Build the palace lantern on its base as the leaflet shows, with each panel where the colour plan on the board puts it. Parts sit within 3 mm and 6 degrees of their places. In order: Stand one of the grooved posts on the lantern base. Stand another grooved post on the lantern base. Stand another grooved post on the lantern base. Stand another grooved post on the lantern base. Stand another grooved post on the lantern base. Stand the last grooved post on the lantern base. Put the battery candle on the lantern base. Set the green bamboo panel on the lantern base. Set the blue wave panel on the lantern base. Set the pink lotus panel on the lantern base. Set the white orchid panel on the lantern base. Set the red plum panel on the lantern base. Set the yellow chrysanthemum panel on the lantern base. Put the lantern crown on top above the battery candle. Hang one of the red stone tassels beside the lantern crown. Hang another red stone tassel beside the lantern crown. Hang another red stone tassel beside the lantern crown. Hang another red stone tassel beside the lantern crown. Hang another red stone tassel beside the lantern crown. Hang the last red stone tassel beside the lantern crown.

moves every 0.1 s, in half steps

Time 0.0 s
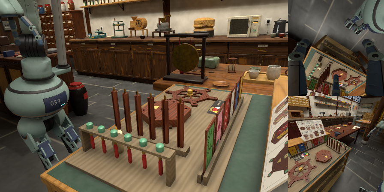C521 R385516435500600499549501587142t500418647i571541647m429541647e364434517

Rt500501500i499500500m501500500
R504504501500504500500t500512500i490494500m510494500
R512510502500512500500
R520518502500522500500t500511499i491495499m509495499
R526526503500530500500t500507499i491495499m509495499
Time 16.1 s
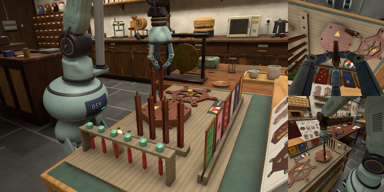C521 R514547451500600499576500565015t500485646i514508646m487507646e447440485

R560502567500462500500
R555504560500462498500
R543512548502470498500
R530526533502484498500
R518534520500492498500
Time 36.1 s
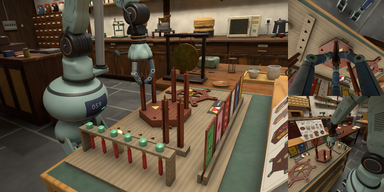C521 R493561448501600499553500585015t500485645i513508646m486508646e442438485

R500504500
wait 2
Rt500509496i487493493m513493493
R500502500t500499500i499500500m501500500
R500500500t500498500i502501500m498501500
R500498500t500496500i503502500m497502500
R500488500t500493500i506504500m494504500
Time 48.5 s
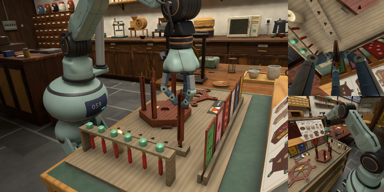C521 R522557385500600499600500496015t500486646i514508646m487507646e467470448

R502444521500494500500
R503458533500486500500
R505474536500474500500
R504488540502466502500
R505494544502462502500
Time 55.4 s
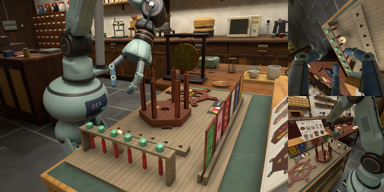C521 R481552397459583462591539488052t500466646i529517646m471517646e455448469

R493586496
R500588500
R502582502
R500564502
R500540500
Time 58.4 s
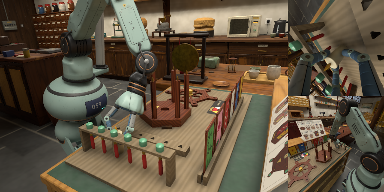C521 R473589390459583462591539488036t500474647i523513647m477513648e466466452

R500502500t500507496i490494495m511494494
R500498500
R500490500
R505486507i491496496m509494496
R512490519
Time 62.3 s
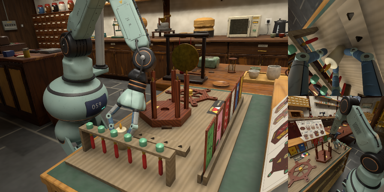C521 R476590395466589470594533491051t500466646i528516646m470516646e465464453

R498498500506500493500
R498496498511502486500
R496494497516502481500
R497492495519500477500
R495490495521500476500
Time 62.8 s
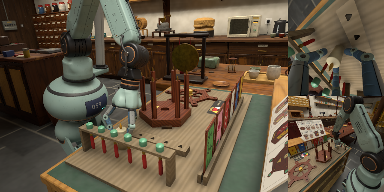C521 R476588395480596482598519494051t500466646i529517647m471517646e459461452

R495490495521500476500
R497492495521500476500
R496494497519500477500
R498496498514500480500
R500496498509500487500
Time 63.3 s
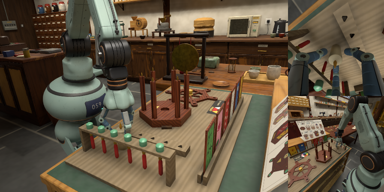C521 R475587395499600498600501496051t500466646i529517647m471517646e452459448

hold
R500500500
hold
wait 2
R498500500t500510500i491495500m509495500
R498500498t500511500i490494500m510494500
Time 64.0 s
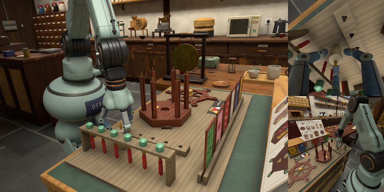C521 R475587394500600499600500496043t500471646i526515647m474515647e451459448

R498500498t500511500m510495500
Rt500502499i495497498m504498498
Rt500506497i490494495m509495496
Rt500511495i484491492m514491493
Rt500512495m515492493
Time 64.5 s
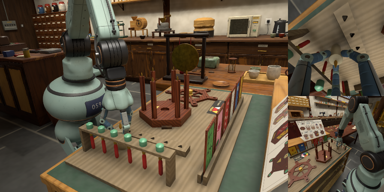C521 R475587394500600499600500496031t500476646i520511646m480511646e451459447

hold
hold
R500498500t500511496
R500488500m514492493
R500472500
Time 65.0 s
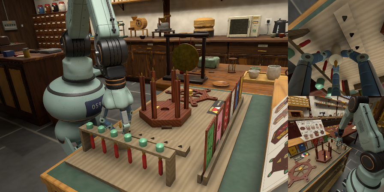C521 R475585394500600499600500496030t500477646i520511646m480511646e451459448

R500446500500502500500
R500424500502506500500
R500408500502510500500
R500398500500514500500
R500392500500514500500
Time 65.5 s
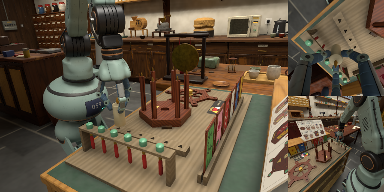C521 R475562394500600499599500487030t500477646i520511646m480511646e445450458

R502394500500514500500
R505396503500516500500
R510398510502518500500
R521406527502518500500
R534420544502516500500
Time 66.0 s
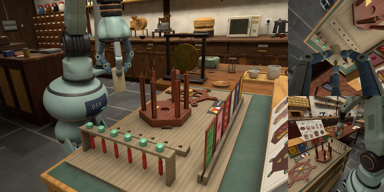C521 R478534399500600499596500472030t500477646i520511646m480511646e440442469

R550448563500516500500
R562480576500514500500
R567496583502512500500
R566500585502512500500
R565500583502514498500
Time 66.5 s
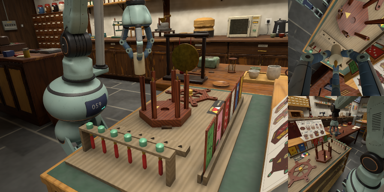C521 R495530420500600499591500460030t500477646i520511646m480511646e440439480

R564500585502514498500
R565500583500512498500
R567502583500512498500
R563512580502514498500
R560526576502514498500
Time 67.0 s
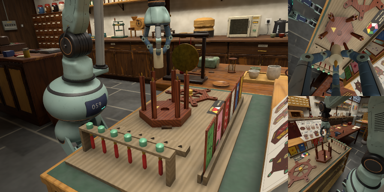C521 R512531442500600499586499448030t500477646i520511646m480511646e442438485

R540558551
R519590526
R507604507
R502606502
R500604500
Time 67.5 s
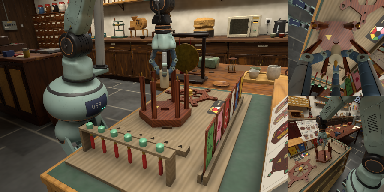C521 R516556448500600500585500447030t500477646i520511646m480511646e452443482

R498596500
R498582500
R500562500
R500546500
R500530500
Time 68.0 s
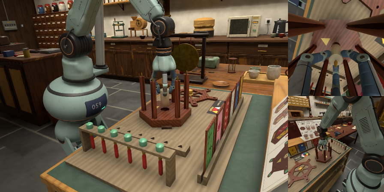C521 R516574448501600500585499447030t500477646i520511646m480511646e462449476

R498516500
R498506500
hold
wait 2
R500502500
R500506500502500502500
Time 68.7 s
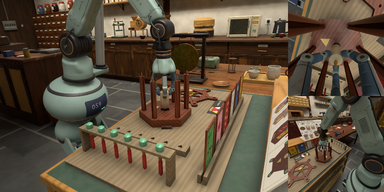C521 R516576448501600500585499447030t500477646i520511646m480511646e463450476

R500510500
R500510498502500502500
R500510498
R500510500
R500510500
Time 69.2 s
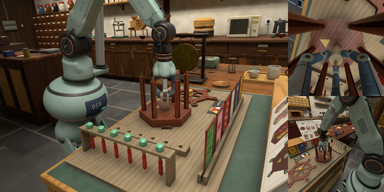C521 R516579447499600501585501447030t500477646i520511646m480511646e465452474

R500510500
R500510500
R500510500
R500510500
R500510500
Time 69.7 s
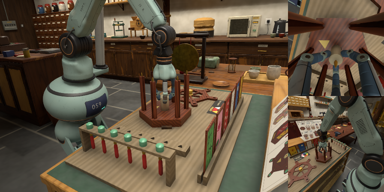C521 R516582447499600501585501447030t500477646i520511646m480511645e466453474

R500508500
R500500500i486491493m513491494
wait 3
R500500500
hold
Rt500507497i492495496m508495496
Rt500501500i498499500m502499500
R500498500t500498500i501501500m499501500
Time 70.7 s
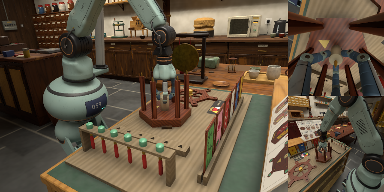C521 R516581447499600501585501447032t500475646i521511646m479511646e466453474

Rt500496500i503502500m497502500
R500494500t500496500i504502500m496502500
R500482500t500497500
R500464500i503502500
R500444500t500498500i502502500m498502500
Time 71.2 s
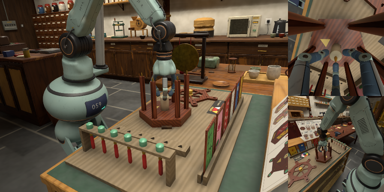C521 R516576447499600501585501447041t500471646i525514646m475514646e464451475

R500424500i502502500
R500416500
R500414500m499501501
R500414500
R502420490
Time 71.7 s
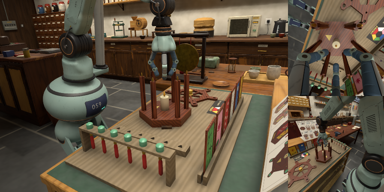C521 R516553447500600501585501447046t500470646i527515646m473516647e453443481

R509436467498500502500
R516458442494500501500
R523484417487500501500
R524500403485500501500
R525506397484498501500
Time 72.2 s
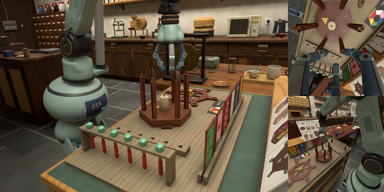C521 R521545427499600492585497447046t500470646i527515646m473516647e455446477

R525506397484498501500
R527508397484500501500
R525508397484500501500
R525508397484498501500
R527508397484498501500
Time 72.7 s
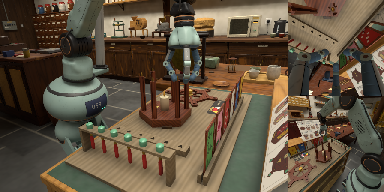C521 R528547399498598479585491449046t500470646i527515646m473516647e465456465

R527508397484498501500
R525510399484498501500
R525514399482500500500
R524520403484500501500
R524530413
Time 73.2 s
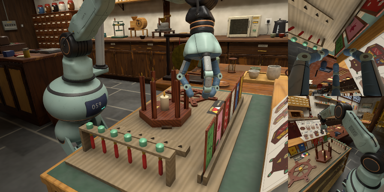C521 R535550372496594466586486451046t500470646i527515646m473516647e473472452

R519538426
R515544446
R510546463
R506548483
R503546495
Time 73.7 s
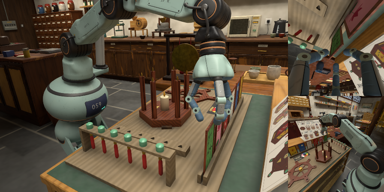C521 R537562362496594466586485451046t500470646i527515646m473516647e478490443

R500538500
R500526500
R500512500
hold
hold
hold
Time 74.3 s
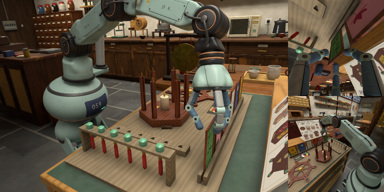C521 R537567362497594465586485451046t500470646i527515646m473516647e479491443

hold
Rt500504501i496498501m505497500
hold
Rt500504500i496498500
Rt500506500i495497500m505497500
Ri495497500m505497500
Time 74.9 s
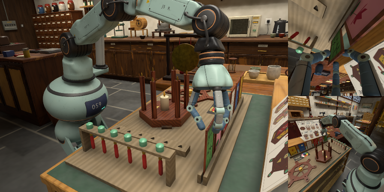C521 R537566362497594465586485451033t500476647i522513647m479512647e479491443

Rt500505500i495497500m505497500
Rt500505500i495497500m505497500
Rt500505500i495497500m505497500
Rt500505500i495497500m505497500
Rt500505500i495497500m505497500
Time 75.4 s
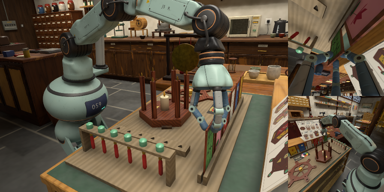C521 R538566362497594465586485451017t500483647i514509647m486508647e479491443

Rt500505500i495497500m505497500
Rt500505500i495497500m505497500
Rt500505500i494497499m506497499
Ri494496499m506497499
Rt500500499i494496499m506496499
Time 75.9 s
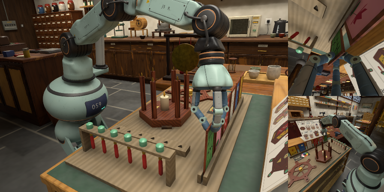C521 R537566362497594465586485451005t500488648i508506647m493506647e479491443

Rt500503498i498498498m503497498
Rt500508496i493495495m507495495
Rt500512494i488493491m512493491
R500496500t500513494i486492491m513491491
R500484500
R500472500
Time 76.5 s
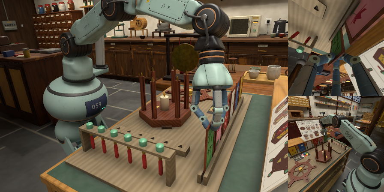C521 R537565362497594465586485451001t500489646i506505646m495505646e479491443

R500460500
R499452506500502500500
R494448521502510500500
R488444538504518501500i488492492
R482438556504526503500
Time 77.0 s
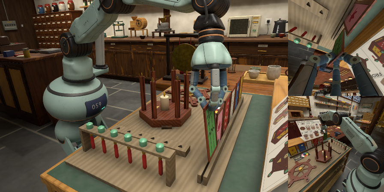C521 R536552366494594467582486445001t500489647i506505646m494504646e477484446

R478434565505532505500
R479432571507536506500
R480434569507536504500
R478434569505536503500
R477432571507536506500
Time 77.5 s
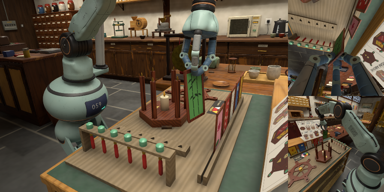C521 R530534384483595475561490422001t500489647i506505646m494504646e474470455

R477432571507536506500
R480436569507534506500
R477434571507534506500
R477436571507536504500
R477448571507536504500
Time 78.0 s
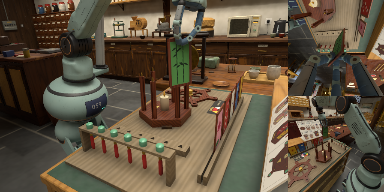C521 R523517404474596487533497406001t500489647i506505646m494504646e470461463

R477464571505536503500
R475482572504534503500
R477496573502534500500
R478504565502534500500
R484510550502526500500
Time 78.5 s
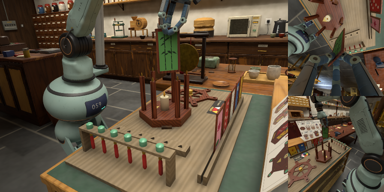C521 R517512423471596498502499400001t500489647i506505646m494504646e463452471

R490518531502514500500
R495518513
R497508504
hold
R500500500
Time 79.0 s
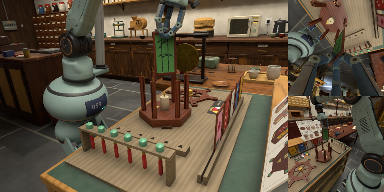C521 R515515427471596501496500400001t500489647i506505646m494504646e461450473

hold
hold
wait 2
R500506500500500502500
R500512500499500504500
R500516500
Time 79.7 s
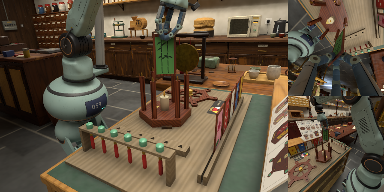C521 R515517427469595501496499400001t500489647i506505646m494504646e462450473

R500518500
R500518500
R500514500
R500508500
hold
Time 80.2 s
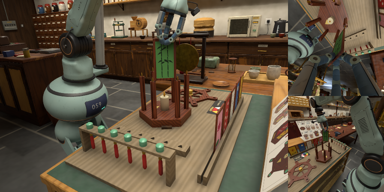C521 R515521427469595501496499400001t500489647i506505646m494504646e462451473

hold
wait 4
R500508502
R500518502
R500526500
R500534500
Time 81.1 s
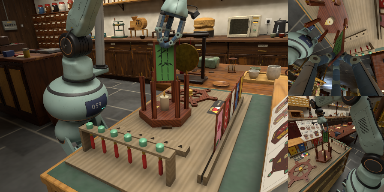C521 R515524427469595501496499400001t500489647i506505646m494504646e462451473

R500550500
R500566500
R500578500
R500582500
R500582500
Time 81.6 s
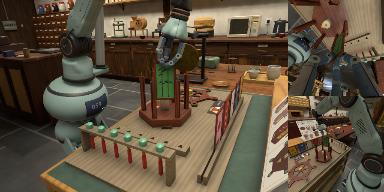C521 R515542427469595501496500400001t500489647i506505646m495504646e466454471

R498578500
R498564502
R500544500
R500528500
R500520500
